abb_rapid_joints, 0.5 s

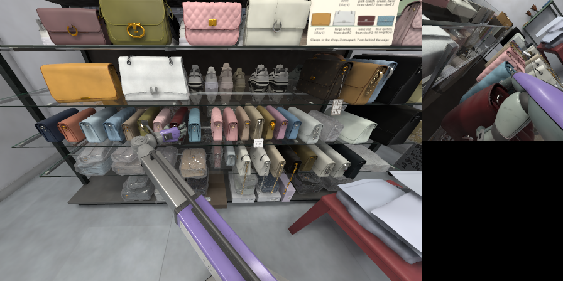R joints -42 102 219 -86 -85 163, 746 333 747, 99 -9 -9, -9 -100 4, 65, tips 15 7 122, 21 87 123, 4 87 123, -13 87 119, -28 88 105. Torso joints 102. Base. Head -2 33. Camera 45 169 1102, 84 -3 -55, -3 -100 0
MoveAbsJ [-42.4,102.0,219.4,-86.0,-85.5,163.0], vmax, fine, tool0;
g_MoveTo 64.7;
Set_thumb [14.8,7.2,122.2];
Set_index [21.0,87.0,122.9];
Set_middle [4.0,86.7,123.0];
Set_ring [-12.6,86.6,119.3];
Set_little [-27.8,88.2,104.6];
Set_torso [102.0];
Set_base [0.0,0.0,0.0];
Set_head [-1.8,33.2];

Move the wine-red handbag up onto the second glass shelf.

MoveAbsJ [-42.4,102.0,220.2,-86.0,-85.5,163.0], vmax, fine, tool0;
g_MoveTo 56.4;
Set_thumb [14.8,6.9,122.2];
Set_index [21.0,78.8,122.8];
Set_middle [4.1,77.0,123.0];
Set_ring [-12.6,76.6,119.3];
Set_little [-27.7,86.5,105.2];
Set_head [-1.8,33.3];
